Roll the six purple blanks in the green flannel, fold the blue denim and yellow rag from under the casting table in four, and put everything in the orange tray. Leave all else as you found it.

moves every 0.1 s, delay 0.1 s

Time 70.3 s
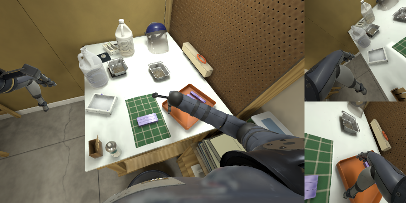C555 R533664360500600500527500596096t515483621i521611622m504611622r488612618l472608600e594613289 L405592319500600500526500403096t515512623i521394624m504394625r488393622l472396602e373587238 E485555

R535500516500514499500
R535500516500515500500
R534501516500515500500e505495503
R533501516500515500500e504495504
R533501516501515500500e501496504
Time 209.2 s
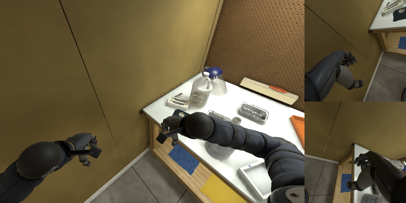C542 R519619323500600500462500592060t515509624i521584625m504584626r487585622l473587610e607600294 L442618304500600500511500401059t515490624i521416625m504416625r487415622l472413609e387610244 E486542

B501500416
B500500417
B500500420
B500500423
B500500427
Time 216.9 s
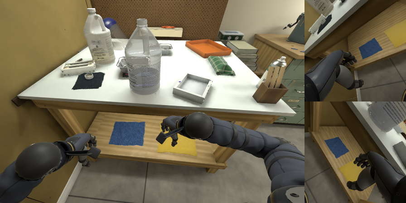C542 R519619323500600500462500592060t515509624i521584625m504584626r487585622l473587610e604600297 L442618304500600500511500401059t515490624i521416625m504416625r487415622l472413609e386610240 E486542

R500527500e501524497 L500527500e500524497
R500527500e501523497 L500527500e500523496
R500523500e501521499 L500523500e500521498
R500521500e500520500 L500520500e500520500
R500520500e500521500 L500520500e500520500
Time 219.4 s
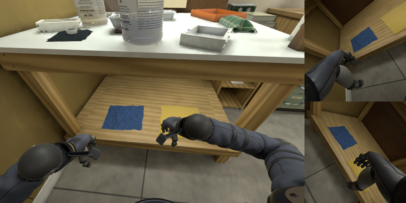C542 R519620323500600500462500592060t515509624i521584625m504584626r487585622l473587610e604600297 L442620304500600500511500401059t515490624i521416625m504416625r487415622l472413609e386610239 E486542

R500521500e500521500 L500521500e500521500
R500520499e500521500 L500520500e500521500
R500521500e500521500 L500521500e500521500
R500521500e500521500 L500521500e500521500
R500521500e500521500 L500521500e500521500
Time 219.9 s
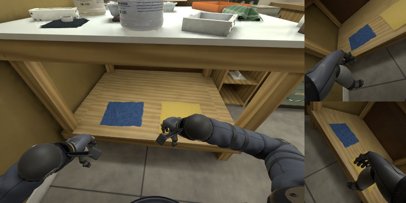C542 R519620323500600500462500592060t515509624i521584625m504584626r487585622l473587610e604600297 L442620304500600500511500401059t515490624i521416625m504416625r487415622l472413609e386610239 E486542

R500520500e500521501 L500520500e500521501
R500517500e499520502 L500517500e500521503
R500514500e498518503 L500513500e500518505
R500510500e499513502 L500510500e500513503
R500506500e500507500 L500507500e500507500
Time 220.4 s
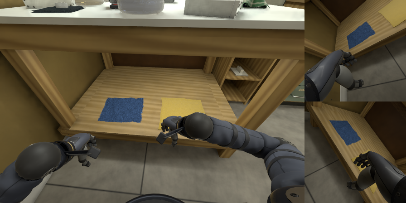C542 R519618323500600500462500592060t515509624i521584625m504584626r487585622l473587610e604600297 L442618304500600500511500401059t515490624i521416625m504416625r487415622l472413609e386610240 E486542

hold
hold
hold
hold
B503500500
B514500500
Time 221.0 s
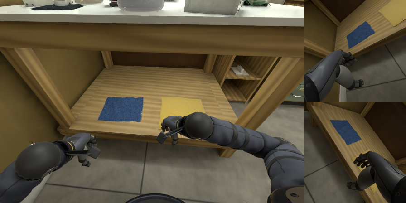C542 R519618323500600500462500592060t515509624i521584625m504584626r487585622l473587610e604600298 L442618304500600500511500401059t515490624i521416625m504416625r487415622l472413609e386610240 E486542

B529500500
B542500499
B552500499
B558500500
B560500500
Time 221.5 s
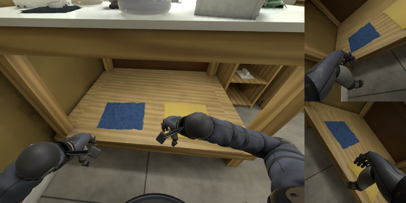C542 R519618323500600500462500592060t515509624i521584625m504584626r487585622l473587610e604600297 L442618304500600500511500401059t515490624i521416625m504416625r487415622l472413609e386610240 E486542

B557500500
B550500500
B539500500
B525500500
B510500500
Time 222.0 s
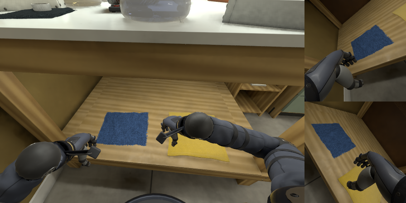C542 R519619323500600500462500592060t515509624i521584625m504584626r487585622l473587610e604600297 L442618304500600499511499401059t515490624i521416625m504416625r487415622l472413609e386610240 E486542

hold
hold
R497501504500501500500 L499501506 B501500500
R493503509500502500500 L497502513500501500500
R488505515500503500500 L496504521
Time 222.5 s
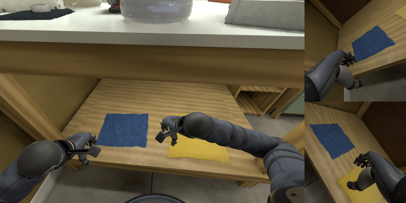C542 R518619325500600500463500593060t515509624i521584625m504584626r487585622l473587610e602601298 L441619306500600500511500401059t515490624i521416625m504416625r487415622l472413609e386610241 E486542

R486506518500503500500 L495505526500502500500
R483508522500504500500 L494508531500502500500
R482510524500505500500 L493510533500502500500
R481511524500505500500 L493511534501502500500
R481513523501505500500 L493513534501502500500
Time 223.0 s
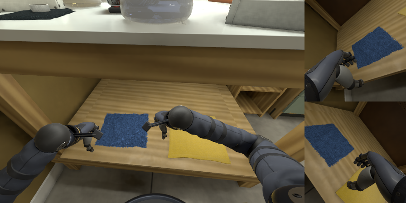C542 R509624337500600499470501596060t515509624i521584625m504584626r487585622l473587610e591605303 L438623323500600499507499400059t515490624i521416625m504416625r487415622l472413609e389610246 E486542

R482514523501505500500 L493514533501502500500
R482515523501505501500 L493515533501503500500
R483516523500505501500 L493516532501503500500
R483517522500505500500 L494517531501502500500
R483518521501505500500 L494519531501502500500
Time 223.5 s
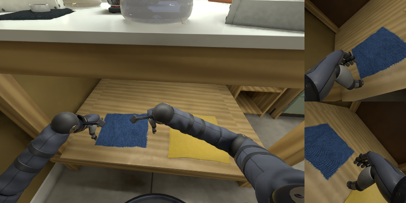C542 R499632349500600499479501598060t515509624i521584625m504584626r487585622l473587610e579609306 L434632340500600500502500400059t515490624i521416625m504416625r487415622l472413609e392610253 E486542

R484518520501505500500 L494520531501502500500
R484519520501505500500e481502504 L493520530500502500500
R484520520501505500500e481502504 L494521529500503500500
R485523519500505501500e481504502 L494522528501503500500
R486525518500504501500 L495524526
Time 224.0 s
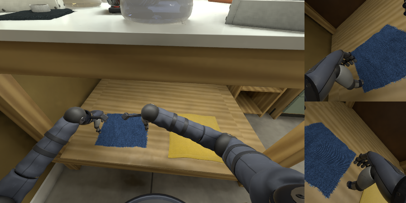C542 R491643360500600500489500599060t515509624i521584625m504584626r487585622l473587610e568611308 L431643356500600499497499400059t515490624i521416625m504416625r487415622l472413609e398610260 E486542

R487526518501504500500 L495526524501502500500
R487527516501504500500 L496527523501502500500
R489526514501503500500 L496527520501502500500
R491524511500502500500 L497524517
R493519509500502501500 L497519513501501500500
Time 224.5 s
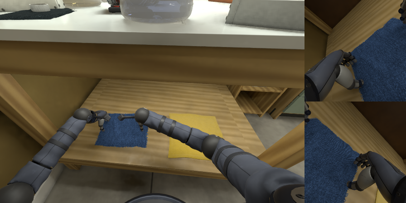C542 R484657368501600500495500600060t515509624i521584625m504584626r487585622l473587610e559613307 L428657368500600500494500400059t515490624i521416625m504416625r487415622l472413609e405611267 E486542

R495514506501502501500 L498513509
R498507503 L499507504
hold
hold
L500500500
hold
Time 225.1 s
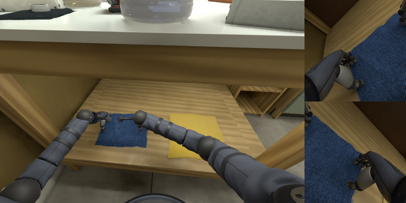C542 R483661370500600501496499600060t515509624i521584625m504584626r487585622l473587610e556614307 L428661370500600501493501400059t515490624i521416625m504416625r487415622l472413609e407611268 E486542

R500504499 L500504500
R500508499 L500508499
R500510499 L500511498
R500509499 L500510499
L500508500
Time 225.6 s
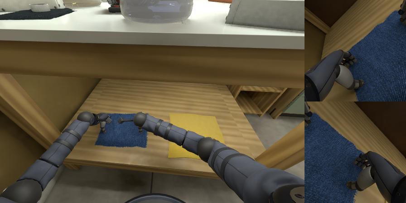C542 R483664369500600501496499600060t515509624i521584625m504584626r487585622l473587610e556615306 L428665370500600501493501400059t515490624i521416625m504416625r487415622l472413609e408612268 E486542

R500503500 L500507500
R500504500 L500508499
R501505500 L500507499
hold
R501505500 L500506498
Rt500501500m500501500 Lt500498501
Lm501499501
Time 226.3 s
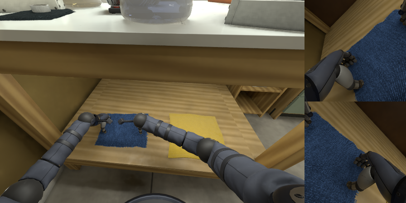C542 R483665370499600501496499600060t515508624i521584625m504584625r487585622l473587610e556615306 L428665371500600501494501400060t515491624i521416625m504416625r487415622l472413609e408612268 E486542

Lt500498501
Rt501502500
hold
Li500502500m500501500r500506500l500506500
Rm499501500 L500506499t501493499i500505500m500502499
Lt501488499i500507500m500504499
Li500506500l500502500
Rt501503500 Li500505500m500504500r500504500l500503500
